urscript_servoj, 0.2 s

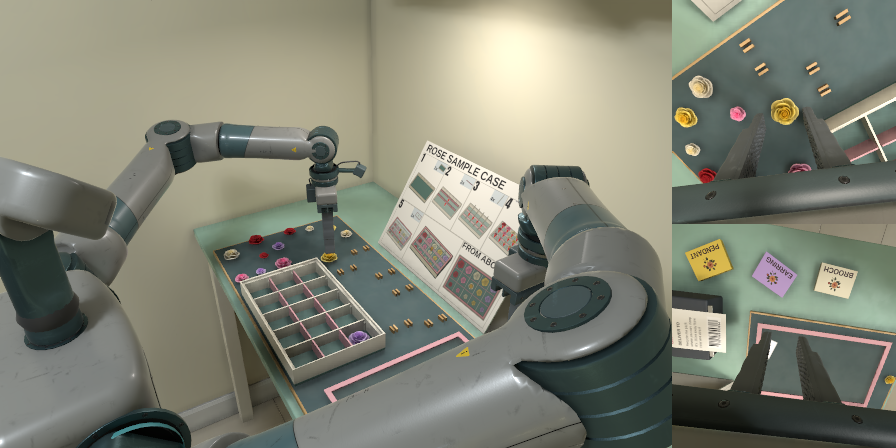R joints 131 36 -126 92 -58 81 -39, 627 -255 173, 1 0 -100, -99 13 0, 34. L joints 109 46 -108 89 -77 86 9, 659 335 66, 1 0 -100, -51 -86 0, 50. Torso joints 528. Base. Camera 76 -582 727, 48 73 -49, 82 -57 -5
servoj([2.2842, 0.6197, -2.1926, 1.6024, -1.0122, 1.4138, -0.6794]) # right
rq_move(188) # right
servoj([1.9064, 0.8047, -1.8798, 1.5467, -1.3454, 1.5086, 0.1623]) # left
rq_move(156) # left
set_torso([0.528])
set_base([0.000, 0.000, 0.0000])

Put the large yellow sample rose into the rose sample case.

servoj([1.8670, 0.8119, -1.8855, 1.5567, -1.3629, 1.4744, 0.1657]) # left
set_base([0.000, 0.000, -0.0002])
